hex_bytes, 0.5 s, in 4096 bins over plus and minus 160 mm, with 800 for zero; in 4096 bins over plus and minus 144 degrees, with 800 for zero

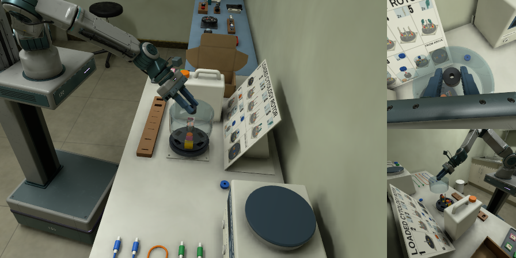R 29 605 828, 71 64 -30, -39 0 -92, 31. Base. Camera 857, 4 65 76, 100 -6 0

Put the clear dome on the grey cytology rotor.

53E50A8858227FF7E0CE8800800800
